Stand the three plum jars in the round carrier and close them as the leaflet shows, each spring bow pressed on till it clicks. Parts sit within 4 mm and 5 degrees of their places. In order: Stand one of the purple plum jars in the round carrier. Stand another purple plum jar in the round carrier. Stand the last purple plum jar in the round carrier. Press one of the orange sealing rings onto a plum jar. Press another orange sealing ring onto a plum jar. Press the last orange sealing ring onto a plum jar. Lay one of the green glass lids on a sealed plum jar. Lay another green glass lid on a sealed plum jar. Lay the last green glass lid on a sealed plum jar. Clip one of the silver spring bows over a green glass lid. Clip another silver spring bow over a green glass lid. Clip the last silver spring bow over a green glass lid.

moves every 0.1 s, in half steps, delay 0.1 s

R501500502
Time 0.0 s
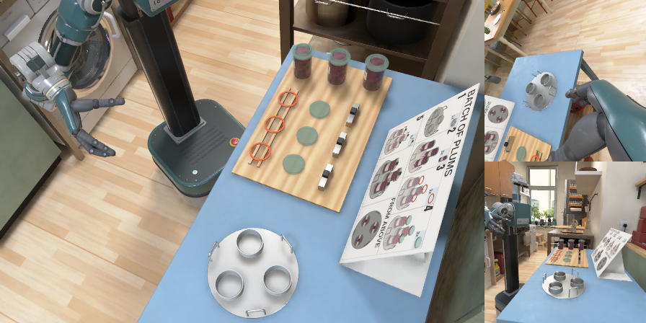C559 R406694397591542497477543413096t515488623i521606624m504606625r487607622l472604602e333728460

R514502502498498501500t500506501i500494501m500494500r500494500l500496502
R538506500496494505500t500511501i500489501m500488500r500488500l500491504
R569508503491488509500t500508501i500491501m500488500r500488500
R592512504490486512500t500506500i500495500m500495500r500495500
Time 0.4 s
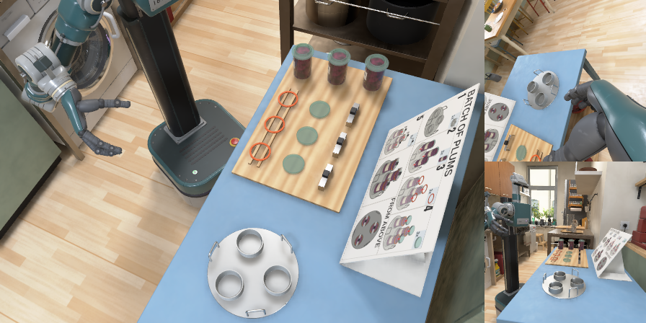C559 R410695397590543499479541411086t515496624i521597626m504598625r488598622l472598605e333728458

R606512513489484513500t500501500i500499500r500497500l500497502
R612510521489484513500t500513501i500494501m500498500
R612508530489484513500t500503500i500498500
R611508537489484513500t500510501i500496501m500497500l501499500
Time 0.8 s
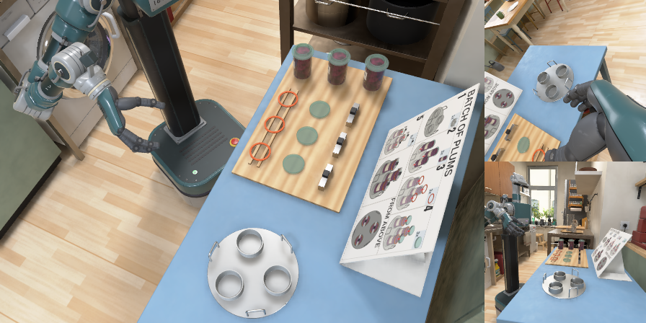C559 R429698399586550504485534407079t515500625i521594626m504595625r488594622l472595607e334720445

R609506545490484512500t501519499i500490500m500494500e560468415
R606506549489484510500t500497499i500501499m500499500e589494424
R605504556489484510500t500491499i500503499m500501500e614516437
R602506562490486512500e624522449
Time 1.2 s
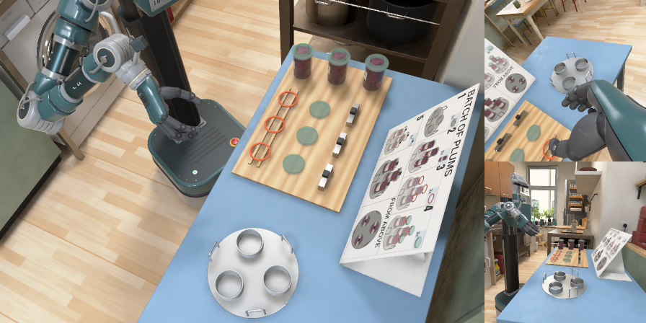C559 R453700408580559510494525403062t515512625i521588626m504590625r488593622l473591609e346713427

R599504568490486512500
R593506571490484512500
R589506576489484510500
R586508579489484510500
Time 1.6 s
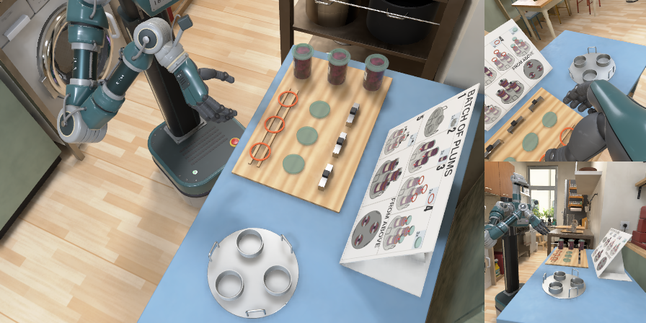C559 R473702421574566514503518402075t515501624i521592625m504592625r488593622l473590609e373718419

R582510584490484512500e617500500
R576512587490484512500e611494506
R572514591489484513500e606494513
R569516595489484513500e604494523
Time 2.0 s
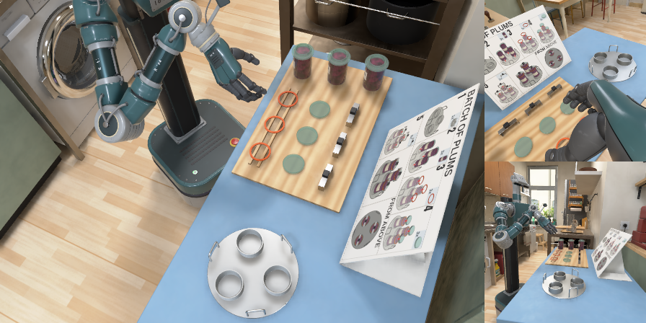C559 R489704438567573517512511401076t515501624i521592625m504592625r488593622l473590609e397718419

R564520597489482513500e595494527
R558524598489482513500e588488526
R552530599487480514500e580466515
R545534600487480514500e576444503
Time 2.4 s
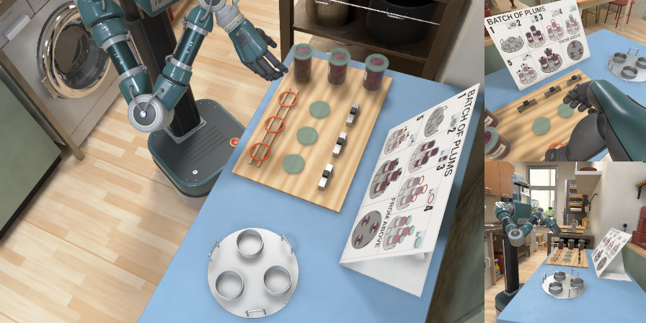C559 R501709458558580518524505403076t515501624i521592625m504592625r488593622l473590609e418717424

R535542599489482513500e572432499
R526550594492486511500e565442509
R516550579495492507500e550474522
R507542562e533504528
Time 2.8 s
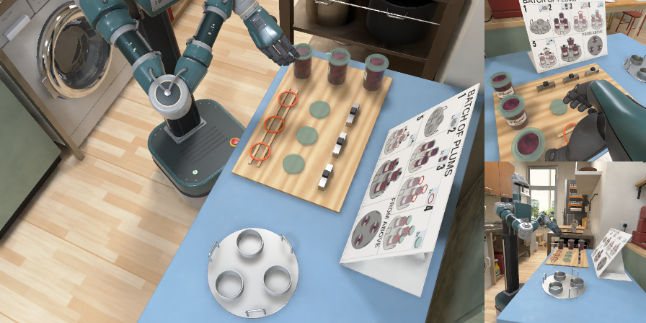C559 R508718477549586518534500406076t515501624i521592625m504592625r488593622l473590609e433705425

R501528538
hold
hold
hold
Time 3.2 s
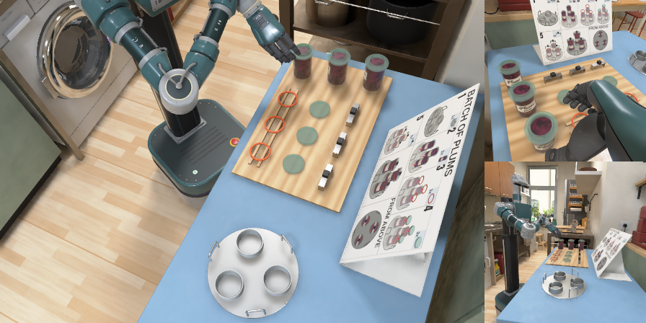C559 R509723483548586517535499406076t515501624i521592625m504592625r488593622l473590609e438706430

hold
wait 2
R500500504
hold
hold
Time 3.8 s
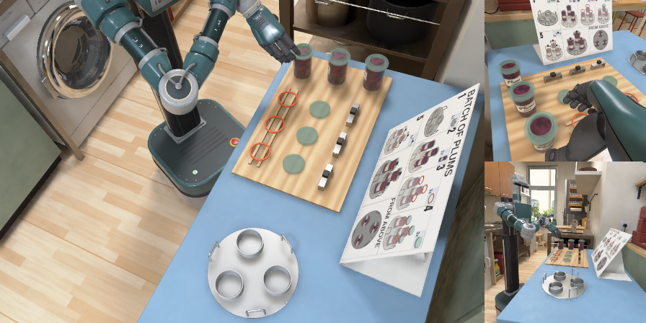C559 R509723483548586518535500406076t515501624i521592625m504592625r488593622l473590609e438706430

hold
R504510503
R508520503
R514534502
R520542503
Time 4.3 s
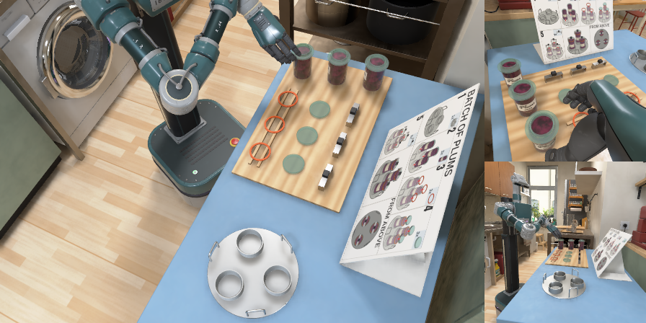C559 R509725483548586518535500406076t515501624i521592625m504592625r488593622l473590609e437707430

R522550507e497512508
R523550510
R523546510
R521538510
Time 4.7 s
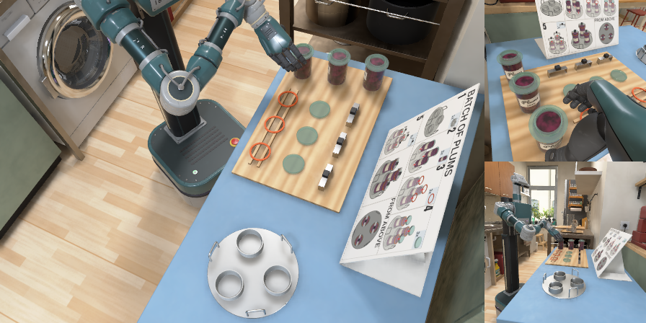C559 R514734484548586518535500406076t515501624i521592625m504592625r488593622l473590609e437709432

R515528508
R510518506
R505508504
R501504502
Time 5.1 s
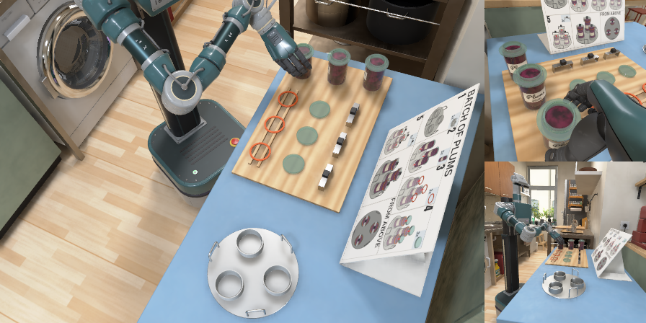C559 R517741486548586518535500406076t515501624i521592625m504592625r488593622l473590609e437712434

hold
hold
Rt500503500i500497500m500497500r500497500l499498501
Rt500506500i500495500m500495500r500495500l499495501
Rm500495500
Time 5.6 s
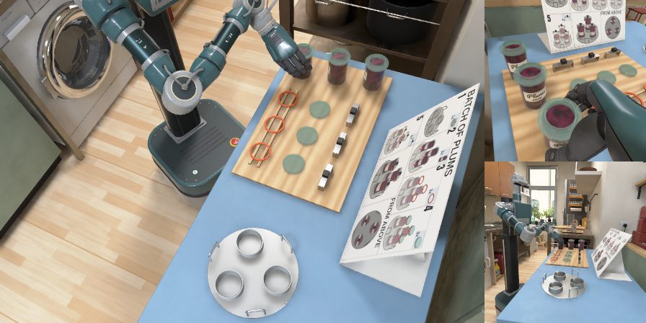C559 R518741486548586518535500406075t515502624i521592625m504592625r488593622l473590609e437712435

Rt500505500i500495500m500495500r500495500
Rt500505500i500495500m500495500r500495500l500497499
Rt500505500i500495500m500495500r500495500
Rt500505500i500495500m500495500r500495500l500497500
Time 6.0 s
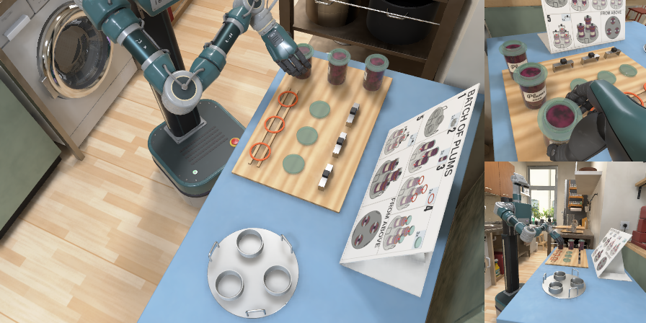C559 R518741486548586518535500406060t515509624i521584625m504585625r488586622l473583609e437712435

Rt500504500i500495500m500495500r500495500l500495500
Rt500499500i500495500m500495500r500495500l500495500
Rt500499500i500495500m500495500r500495500
Ri501500500m500495500r500495500l500495500
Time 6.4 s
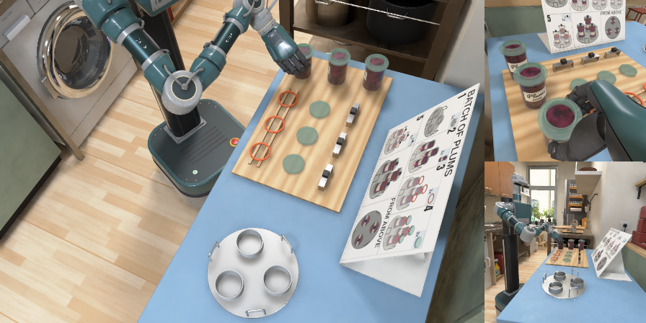C559 R518741486548586518535500406053t515511624i521579625m504578625r488579622l473578609e437712435

Ri500501500m500495500r500495500l500495500
Rt500502500i500499500m500499500r500495500l500497500
Rt500510499i499494499m500498499
Rt501518498i500490498m500496498
Rt501523497i500488498m500493498
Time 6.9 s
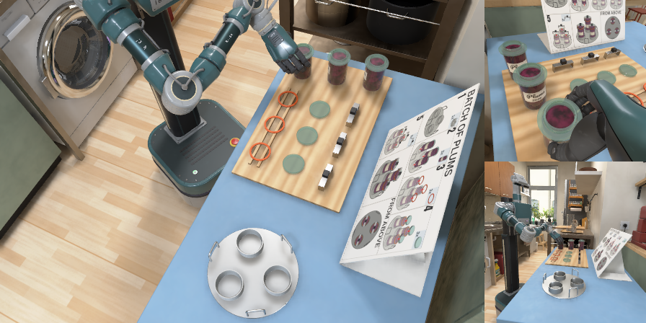C559 R518741485548586518535500406050t515512624i521578625m504577625r488573622l473574609e437712435

R499496503
R499478498t502522496i499486498m500492498r500498500l500499500
R496460488500500500500m500491498e503478485
R486446460
R476442431l500499500
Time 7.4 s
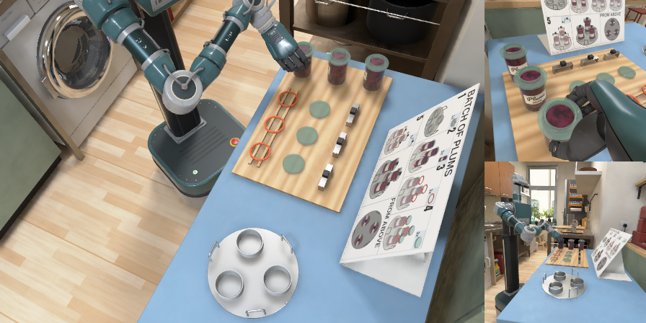C559 R518739485548586518535500406048t515514624i521578625m504577625r488572622l472573609e438711434

R466448409
R465460401e426470430
R463470398e417468431
R464472395e410470439
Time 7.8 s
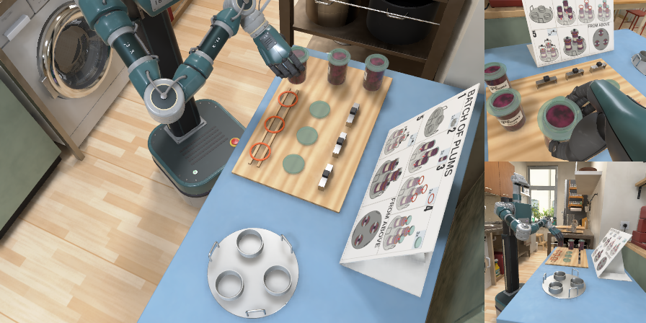C559 R512729471548586518535500406048t515513624i521578625m503576625r488571622l472572609e427705421

R464476395e405474448
R464478395e405472455
R463482398e403472460
R464484395e405472468
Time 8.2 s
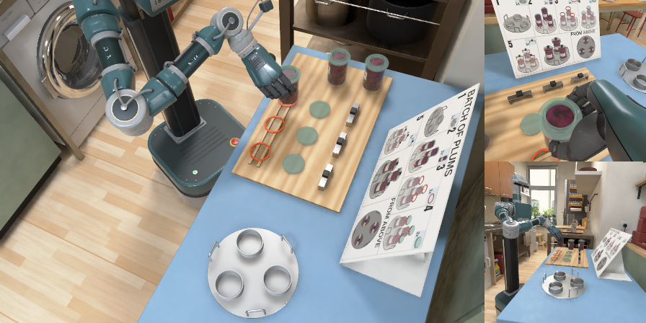C559 R504724446548586518535500406048t515513624i521578625m503576625r488571622l472572609e408699410

R464484395e407472476
R464486395e410474483
R464488395e416474490
R464490395e420474494
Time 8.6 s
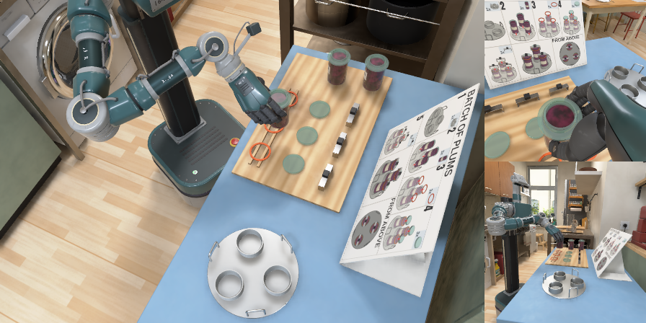C559 R497721424547586518535500406048t515513624i521578625m503576625r488571622l472572609e390694405

R464488395499500498500e427476498
R464490395e433480501
R463492393e443480503
R464492395e453482504
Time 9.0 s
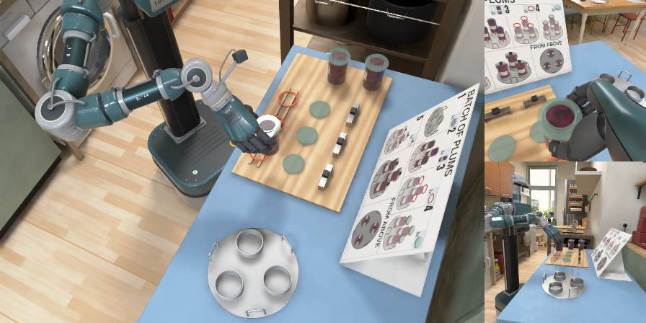C559 R489720402547586518536500407048t515513624i521578625m503576625r488571622l472572609e375689405

R464494395e462484504
R464496395e468482503
R463496393499502498500
R462498396
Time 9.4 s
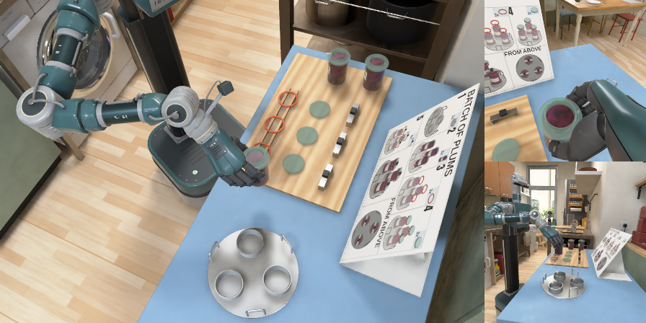C559 R483720383547586518536500407048t515513624i521578625m503576625r488571622l472572609e367685405

R462500396
R464500395
R464502395
R464506395
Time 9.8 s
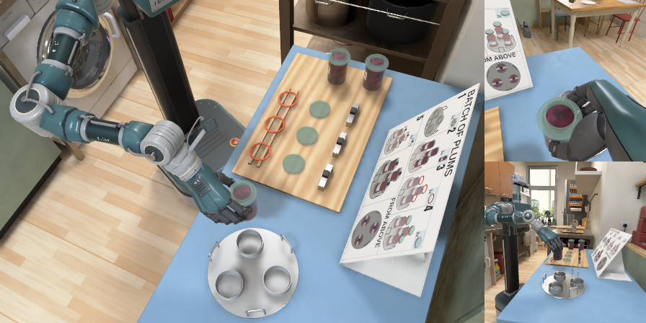C559 R474721358548586519536501407048t515513624i521578625m503576625r488571622l472572609e365684406

R463510398t501522497m501492499
R463514398497502499500e540500490
R465522403
R466528409
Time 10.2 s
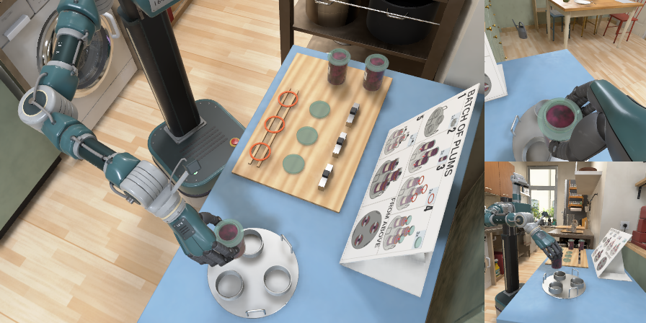C559 R467723336548586519536501407048t514513624i521578625m504576626r488571622l472572609e371684404

R476534436
R485534463
R495522487
hold
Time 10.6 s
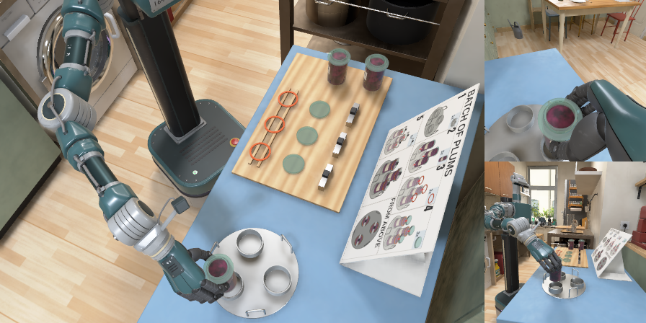C559 R462730321548586519536500407048t514513624i521578625m504576626r488571622l472572609e381687403

hold
hold
hold
hold
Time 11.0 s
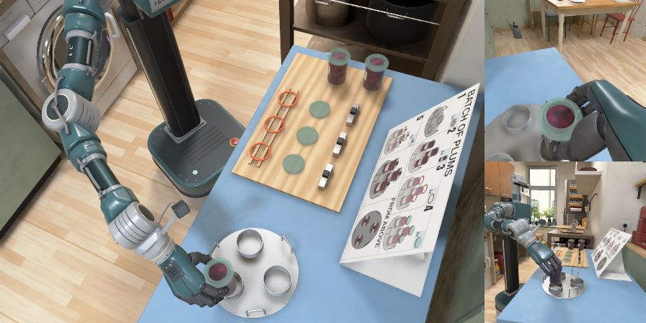C559 R462732321548586518535500406048t514513624i521578625m504576626r488571622l472572609e382687404

R499494507
hold
R499494507t503522496m500492498
hold
hold
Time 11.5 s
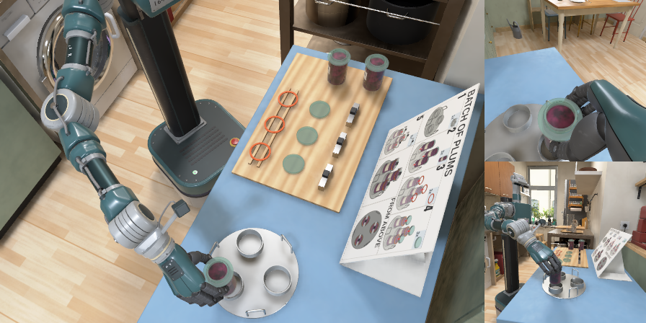C559 R462732321548586518535500406048t514513624i521578625m504576626r488571622l472572609e382687404

hold
R502502508
R504510512
R506520515
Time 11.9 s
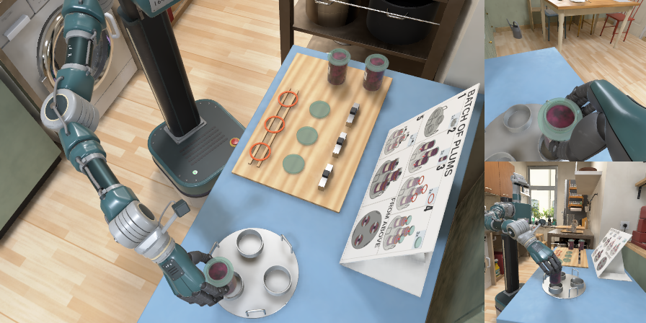C559 R462732321548586518535500406048t515513624i521578625m503576626r488571622l472572609e382687404

R506524515
R504528512
R501530506
R500528504
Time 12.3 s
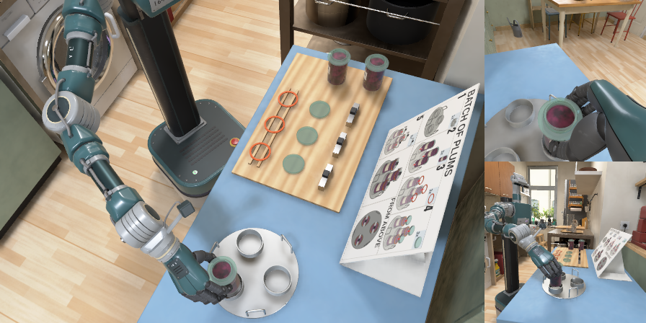C559 R463738323548586518535500406048t515513624i521578625m503576626r488571622l472572609e381690404

R498526505
R498518505
R500510504
R500504504
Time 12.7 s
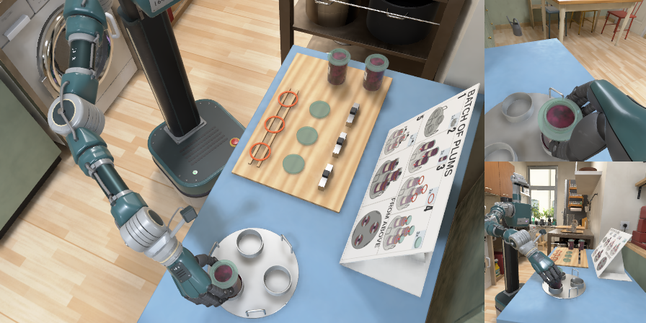C559 R463744323548586518535500406048t515513624i521578625m504576626r488571622l472572609e383693405

hold
hold
Rt500517498i500490499m500494499
R498498505t500506500i500497500m500498500
Rt500499500i500501500m500501500r500501500l500501500
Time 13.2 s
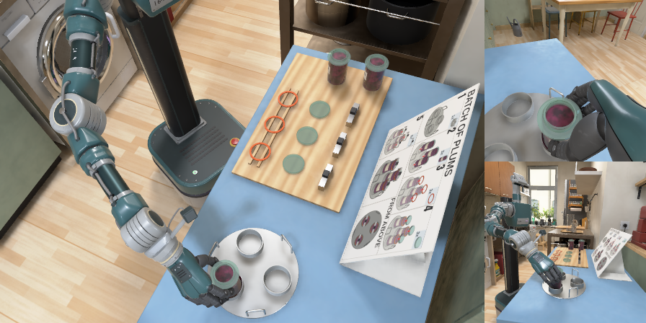C559 R463744323548586518535500406048t516513624i521578625m504576626r488571622l472572609e384693405

R500498504t500499500i500501500m500501500r500502500l500502500
R500498504t500498500i500502500m500502500r500503500l500503500
Rt500498500i500502500m500502500r500503500l500503500
Rt500495500i500506500m500507500r500507500l500507500
Rt500491500i500510500m500512500r500516500l501514500
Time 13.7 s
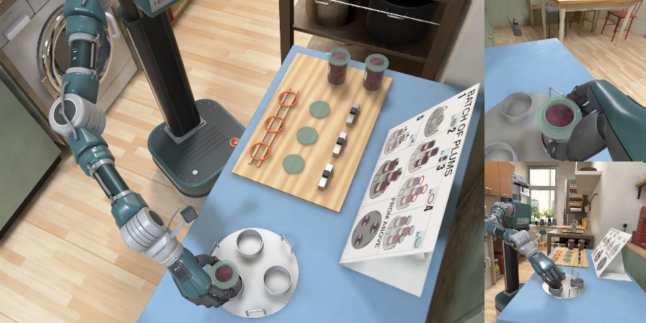C559 R463744323548586518535500406054t516510625i521581625m503579626r488574622l472575609e383693405

Rt499490500i500512500m500514500r500518500l501516499
Ri500508500r500514500
Rl500506498
Rt500499500l499503499
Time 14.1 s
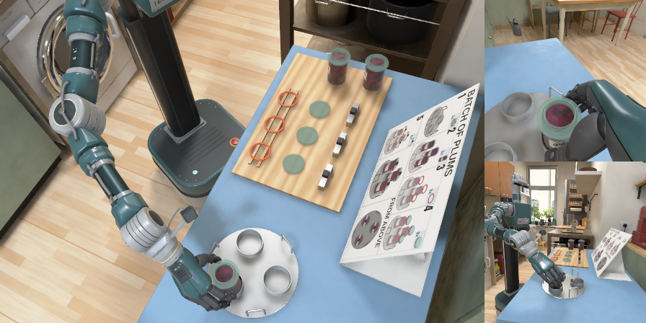C559 R463744323548586518535500406077t515500625i521593626m503593626r488592622l473592608e383693405

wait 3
R500494504
R500474504
R501450506
R506422520
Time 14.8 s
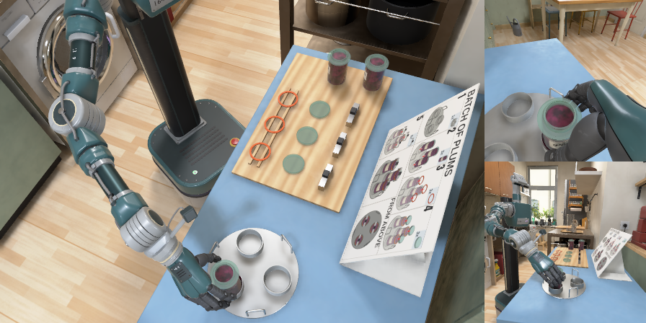C559 R463742323548586518535500406078t515500625i521593626m503594626r488593622l472595607e383692405

R512410536500502500500e464460492
R523418562e453462497
R533436586500502500500e455474501
R542454602502502499500e460486505
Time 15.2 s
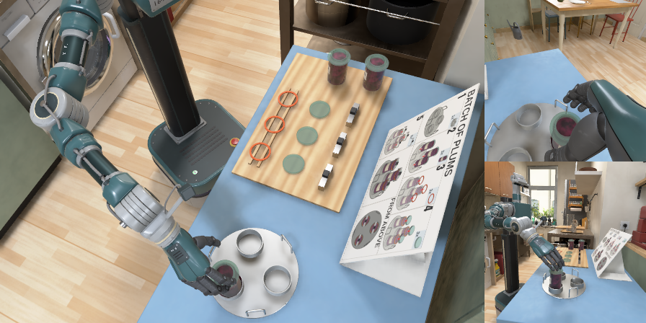C559 R465728328548586517534500406078t515500625i521593626m503594626r488593622l472595607e375685404

R544462606502502499500e471488504
R544472606502502499500e483492502
R543478609e491492500
R543482609503502501500e500498500
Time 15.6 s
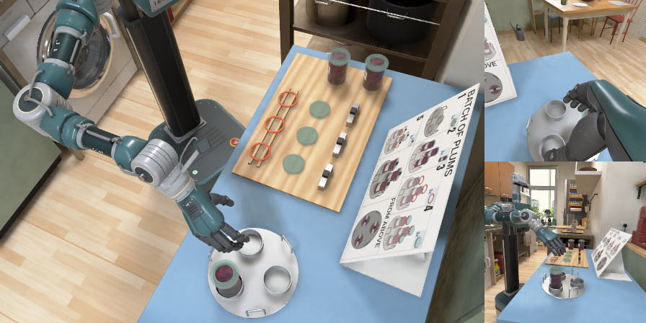C559 R474719350549586516532499405078t515500625i521593626m503594626r488593622l472595607e368682405

R543484609e512504498
R545486609502502499500e519506497
R545490609500502500500
R545492609500502500500
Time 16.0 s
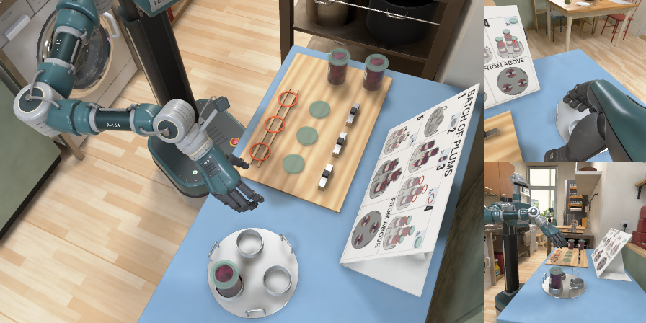C559 R482715371549586516530500405078t515500625i521593626m503594626r488593622l472595607e369682404

R545492609500502500500
R545494609502502499500
R545496609502502499500e559508496
R547498608501502502500e569508498
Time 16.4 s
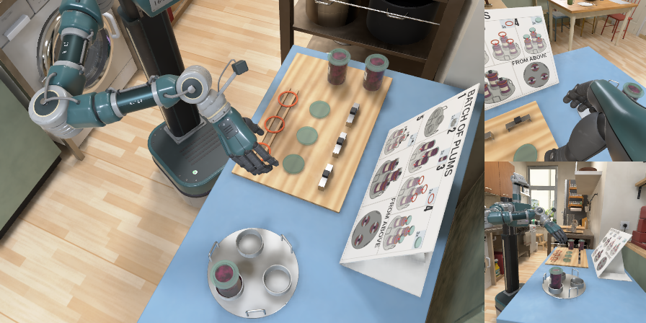C559 R490714390550585514528499404078t515500625i521593626m503594626r488593622l472595607e377685403

R547498608501502502500e577508501
R547502608500502500500e582514507
R545502609500504500500e587516511
R545504609e592514517
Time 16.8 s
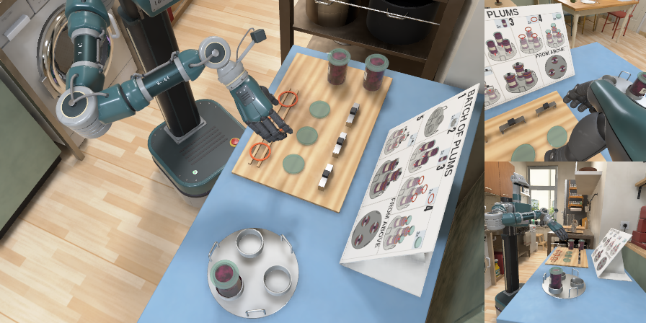C559 R501713414551585514526500403078t515500625i521593626m503594626r488593622l472595607e393687404

R547506608500502500500e596514525
R549506608500502500500e597516531
R549508608500502500500e598514537
R550512605500502500500e598512546
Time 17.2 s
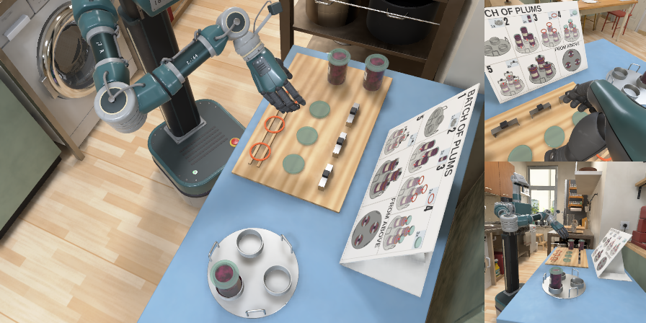C559 R510714436551585513524500403078t515500625i521593626m503594626r488593622l472595607e412690408

R550514605500504500500e597510553
R550516605
R552520604500502500500
R552526597500502500500e579514570
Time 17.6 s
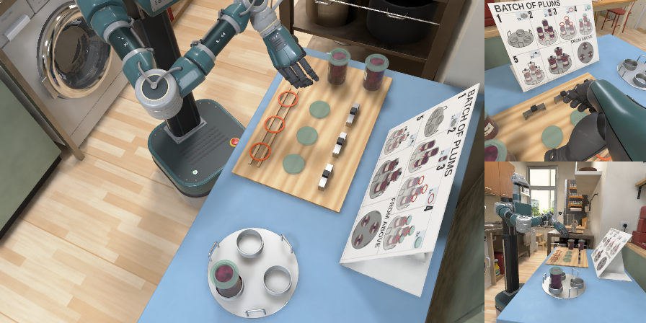C559 R521717457552585512522500402078t515500625i521593626m503594626r488593622l472595607e432692419

R552532588500504500500e572488562
R545534565e554484548
R532530540e533494533
R515520517
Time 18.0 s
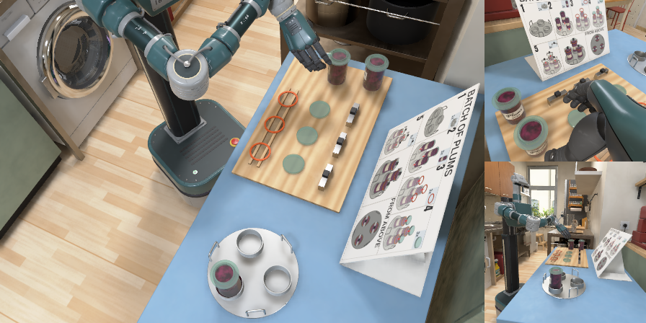C559 R531723474552585510520500402078t515500625i521593626m503594626r488593622l472595607e447692432

hold
hold
hold
R499498503
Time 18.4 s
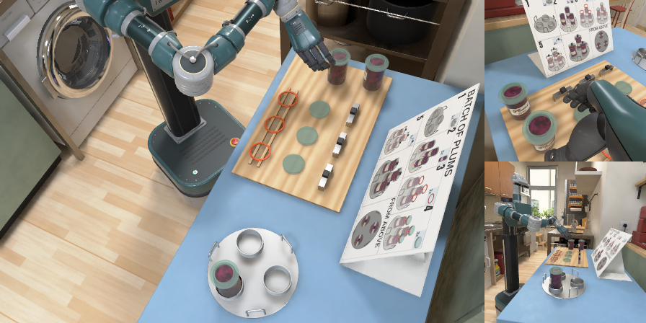C559 R533726476552585510520500402078t515500625i521593626m503594626r488593622l472595607e449693434

hold
R502506504
R508518503499500498500
R518532504
R526544507501502497500
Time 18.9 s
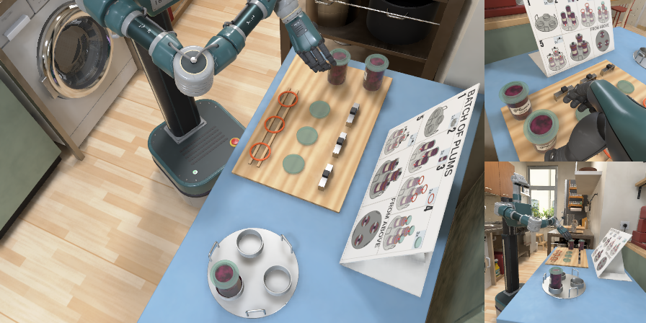C559 R535728476553584510520500402078t515500625i521593626m503594626r488593622l472595607e449693434

R531550508
R529550508
R526540507e504528525
R516530505e499530521
